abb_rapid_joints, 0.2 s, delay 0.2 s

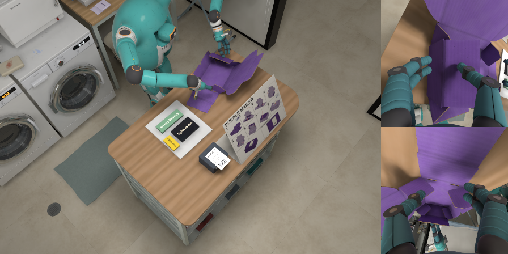R joints 102 72 -103 96 -47 51 9, 485 -186 969, 2 49 -87, -96 -24 -16, 75, tips 0 -47 146, 12 45 147, -12 45 146. L joints 94 68 -90 124 -123 46 10, 492 106 979, 53 -36 -77, 0 -91 42, 49, tips 0 34 146, 12 -32 146, -12 -34 146. Torso joints 483. Base. Camera 1010 -1207 2575, -26 41 -87, 88 47 -4
T_ROB_R: MoveAbsJ [101.6,71.7,-103.2,96.3,-47.5,51.0,9.2], vmax, fine, tool0;
T_ROB_R: g_MoveTo 75.3;
T_ROB_R: Set_thumb [0.0,-47.1,145.8];
T_ROB_R: Set_index [11.5,45.0,146.8];
T_ROB_R: Set_middle [-11.5,45.4,146.2];
T_ROB_L: MoveAbsJ [94.3,68.4,-90.1,123.7,-123.5,45.9,9.8], vmax, fine, tool0;
T_ROB_L: g_MoveTo 49.4;
T_ROB_L: Set_thumb [0.0,33.6,145.6];
T_ROB_L: Set_index [11.5,-32.4,146.1];
T_ROB_L: Set_middle [-11.5,-33.5,146.2];
Set_torso [483.0];
Set_base [0.0,0.0,0.0];

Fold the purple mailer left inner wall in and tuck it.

T_ROB_R: MoveAbsJ [89.4,72.9,-97.3,88.2,-29.6,53.8,3.7], vmax, fine, tool0;
T_ROB_R: g_MoveTo 75.2;
T_ROB_R: Set_thumb [0.0,-46.5,145.5];
T_ROB_R: Set_index [11.5,45.4,146.8];
T_ROB_R: Set_middle [-11.5,45.3,146.3];
T_ROB_L: MoveAbsJ [94.3,68.3,-90.2,123.5,-123.4,45.9,9.6], vmax, fine, tool0;
T_ROB_L: g_MoveTo 48.7;
T_ROB_L: Set_thumb [0.0,33.2,145.5];
T_ROB_L: Set_index [11.5,-32.7,146.1];
T_ROB_L: Set_middle [-11.5,-33.3,146.2];
Set_base [0.0,0.1,0.0];
